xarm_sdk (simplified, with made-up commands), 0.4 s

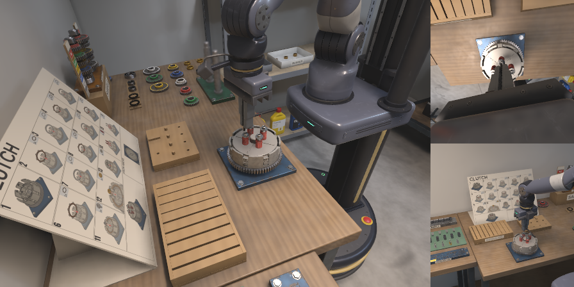R 438 183 1013, 0 0 -100, 19 -98 0, 4. Base. Camera 635 631 1344, -20 -75 -63, -95 31 -8
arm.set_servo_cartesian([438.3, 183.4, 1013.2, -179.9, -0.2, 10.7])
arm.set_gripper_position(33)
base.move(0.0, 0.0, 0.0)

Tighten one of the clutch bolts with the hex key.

arm.set_servo_cartesian([438.5, 183.5, 1011.4, -179.9, -0.3, 66.1])
arm.set_gripper_position(3)
base.move(0.0, -0.1, 0.0)
